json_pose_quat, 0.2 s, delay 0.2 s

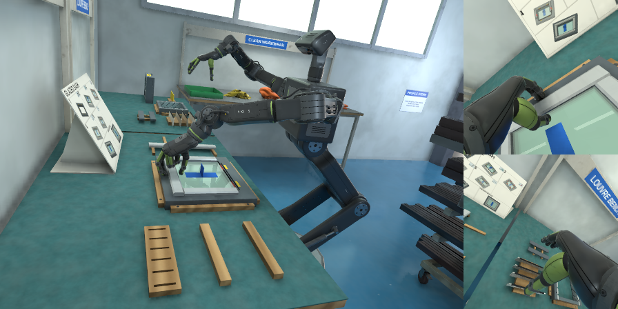R 497 -305 294, 17 0 -99, 99 0 17, 96, tips 15 -12 123, 21 106 124, 4 106 125, -13 107 122, -28 104 102. L 608 362 46, 0 -4 -100, -99 -15 0, 39, tips 15 -20 125, 24 -73 126, 6 -74 126, -10 -43 57, -22 -42 52. Base. Camera 622 1275 454, -20 -92 -34, -98 16 14
{"right": {"position": [0.497, -0.305, 0.294], "rotation": [0.059, 0.703, 0.706, 0.060], "gripper": 0.096, "thumb": [0.015, -0.012, 0.123], "index": [0.021, 0.106, 0.124], "middle": [0.004, 0.106, 0.125], "ring": [-0.013, 0.107, 0.122], "little": [-0.028, 0.104, 0.102]}, "left": {"position": [0.608, 0.362, 0.046], "rotation": [0.013, 0.757, -0.653, 0.013], "gripper": 0.039, "thumb": [0.015, -0.020, 0.125], "index": [0.024, -0.073, 0.126], "middle": [0.006, -0.074, 0.126], "ring": [-0.010, -0.043, 0.057], "little": [-0.022, -0.042, 0.052]}, "base": [0.000, 0.000, 0.000]}

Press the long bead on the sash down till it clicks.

{"right": {"rotation": [0.058, 0.703, 0.706, 0.059]}, "left": {"position": [0.611, 0.362, 0.055], "gripper": 0.041, "thumb": [0.015, -0.019, 0.125], "index": [0.024, -0.075, 0.126], "middle": [0.006, -0.075, 0.126], "ring": [-0.010, -0.041, 0.064], "little": [-0.022, -0.041, 0.056]}}
